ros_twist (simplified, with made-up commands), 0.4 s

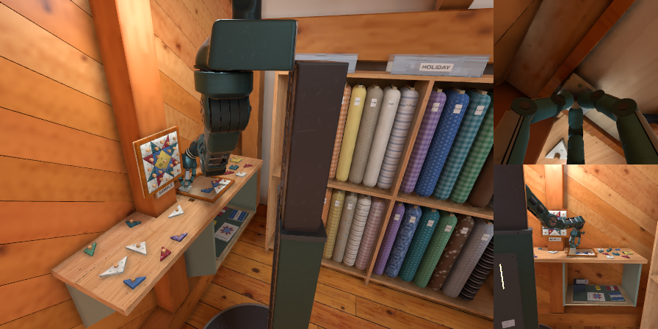R 376 -441 45, 14 14 -98, -98 15 -12, 8, tips 0 -12 151, 10 6 151, -11 7 152. Base. Camera -25 555 635, 8 -90 -42, -100 -10 1

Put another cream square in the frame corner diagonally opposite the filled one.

twist: {linear: {x: 0.010, y: 0.003, z: -0.021}, angular: {x: 0.00, y: 0.00, z: 0.00}}
gripper: {position: 0.000}
thumb: {thumb_x: 0.000, thumb_y: 0.000, thumb_z: 0.000}
index: {index_x: 0.003, index_y: 0.000, index_z: 0.000}
middle: {middle_x: -0.002, middle_y: 0.000, middle_z: 0.000}
cmd_vel: {linear: {x: 0.000, y: 0.000}, angular: {z: 0.000}}
